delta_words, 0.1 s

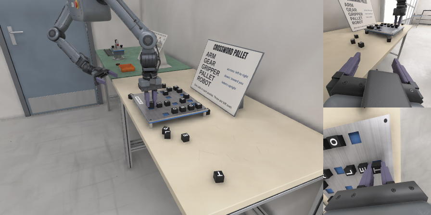R -57 416 882, 0 100 0, -93 0 -37, 24. L -345 430 1297, 82 18 -55, -58 18 -80, 94. Base. Camera 1324, -1 45 89, 100 2 0

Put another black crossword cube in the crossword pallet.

R left 1 down 3 close 9 B500500500
